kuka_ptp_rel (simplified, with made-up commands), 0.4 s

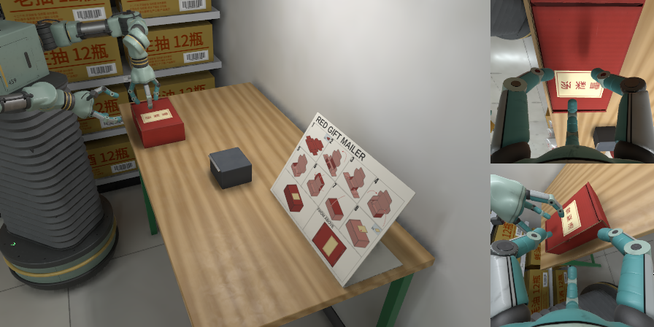R joints 98 42 -107 122 -141 26 30, 511 -1 166, 41 77 -49, -4 -52 -85, 88, tips 0 -52 147, 45 26 147, -45 26 147. L joints 98 31 -92 90 -122 112 96, 548 165 131, 3 2 -100, 27 96 2, 65, tips 0 41 147, 35 -20 147, -35 -20 147. Torso joints 310. Base. Camera 1417 -1009 828, -29 76 -58, 93 36 0

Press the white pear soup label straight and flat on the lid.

R: GRIP(88.5)
L: PTP_REL {A1 4.54, A2 3.45, A3 0.78, A4 5.57, A5 1.88, A6 4.04, A7 0.24}
L: GRIP(88.7)
L: SET_thumb({thumb_x 0.0, thumb_y 10.8, thumb_z 0.1})
L: SET_index({index_x 8.7, index_y -4.4, index_z 0.0})
L: SET_middle({middle_x -8.7, middle_y -4.5, middle_z -0.1})
